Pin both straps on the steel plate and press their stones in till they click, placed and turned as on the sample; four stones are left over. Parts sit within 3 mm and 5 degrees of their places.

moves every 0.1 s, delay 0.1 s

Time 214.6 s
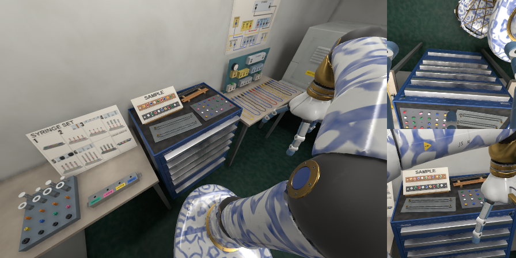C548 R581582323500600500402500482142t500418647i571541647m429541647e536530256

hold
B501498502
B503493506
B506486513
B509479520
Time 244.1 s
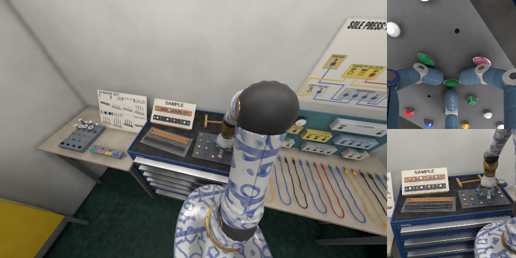C548 R540655349500600500400500492024t500480632i517510633m483510633e531534293

Rt500505500m504497500
Rt500504500i495498500m504497500
Rt500504500i496498500m504497500
Rt500504500i496498500m504498500
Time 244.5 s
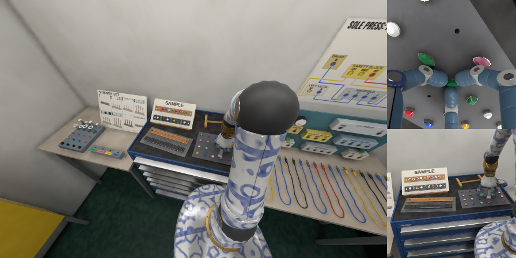C548 R540655349500600500400500492012t500486632i512507633m488507633e531534293

Rt500499500i499499499m501500499
Rt500501498i496498497m504498497
Rt500502498i495497496m505497496
Rt500503498i495498496
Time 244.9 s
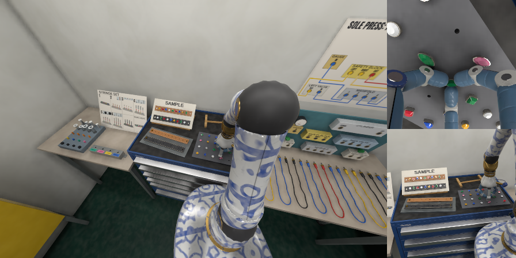C548 R540655349500600500400500492010t500486632i511506633m489506633e531534293

R499494500
R498483500500499500500
R489473504500496500500m505498497
R475468509500491500500i495499497
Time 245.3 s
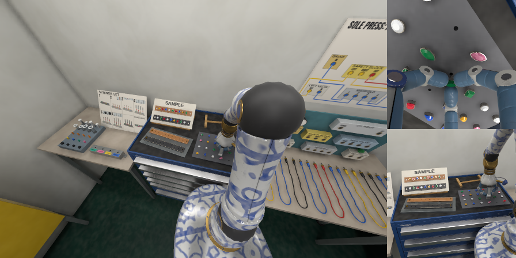C548 R539651349500600500400500491010t500487632i511506632m488506633e531533291

R461474514499487500500
R450485517499484500500
R445495519500482500500
R444499519500482501500e481507517
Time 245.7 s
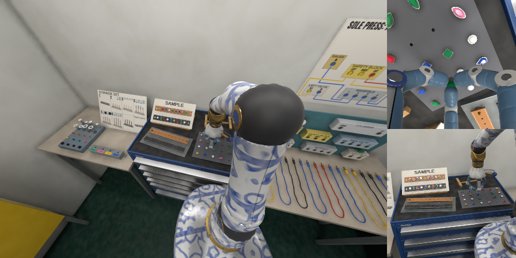C548 R522641355500600500404500471010t500487632i511506632m488506633e529532288

R444500519500482501500
R444501519500482501500
R448503518500484501500
R454507517501487501500
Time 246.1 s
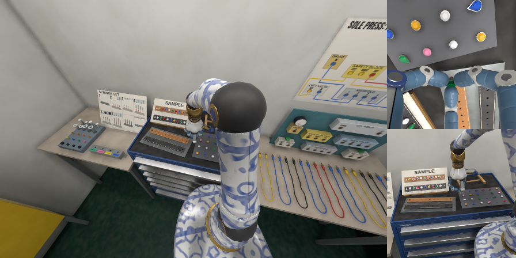C548 R498641363500600499415500447010t500487632i511506632m488506633e521536296

R463512514501490501500
R475516509501494501500
R487514504501497501500
R496507501
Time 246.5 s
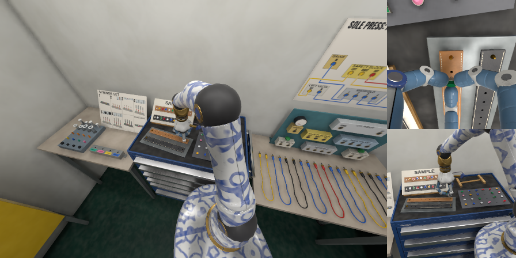C548 R484647367500600500422500437010t500487632i511506632m488506633e513541304

hold
R501500500500500500500
hold
hold
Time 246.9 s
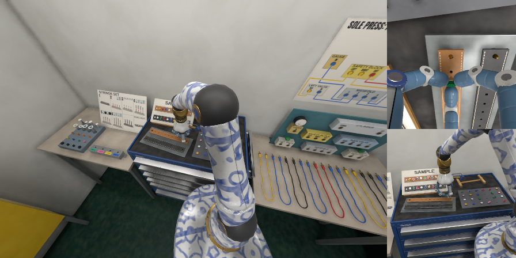C548 R484648367500600500423500437010t500487632i511506632m488506633e513542305

R500504500500499500500
R500508500500497500500
R500509501
R501508500
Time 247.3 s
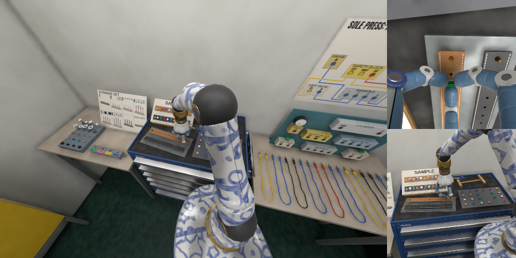C548 R484650368500600500424500435010t500487632i511506632m488506633e512542306

R500505500
R500502500
hold
hold
R500501500500502500500
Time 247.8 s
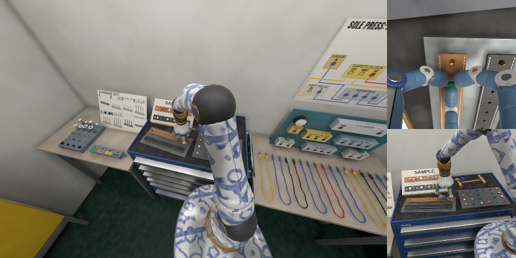C548 R484652368500600500424500435010t500487632i511506632m488506633e512543307

R500503500500503500500
hold
R500501500500501500500
hold
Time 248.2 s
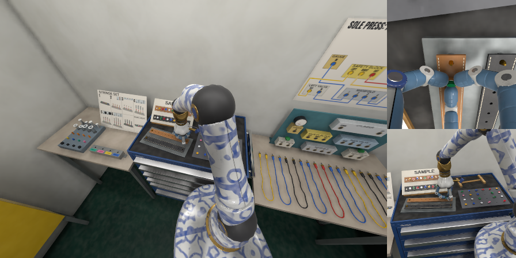C548 R484653368500600500423500437010t500487632i511506632m488506633e511543307

hold
Rt500502498i496500498m504498497
Rt500501499i499500499m501499499
Rt500499500i501500500m499500500
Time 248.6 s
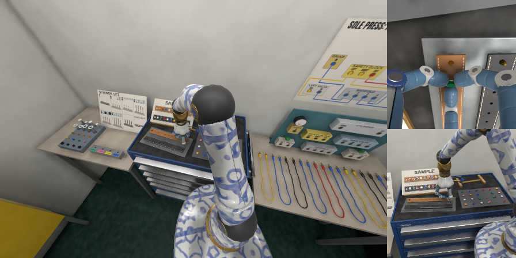C548 R484653368500600500422500437010t500487632i511506632m488506633e511543307

Rt500498500i501501500m499501500
Rt500497500i502501500m498501500
Rt500497500i503502500m497502500
Rt500497500i504502500m497502500
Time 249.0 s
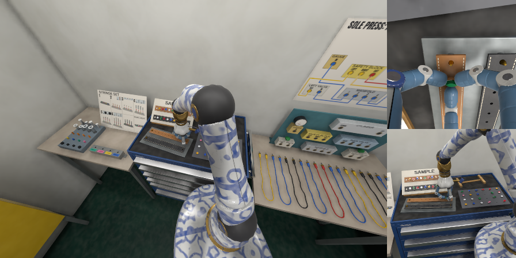C548 R484653368500600500422500437014t500484632i512507632m487507632e511543307

Ri503502500
R500499500
R500497500
R499495500
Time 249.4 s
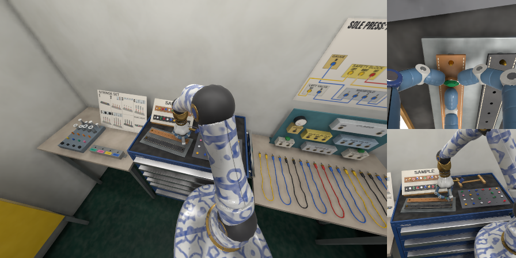C548 R484653368500600500422500437020t500482632i516509632m484508633e511543307

R499494500
R499493501
hold
hold
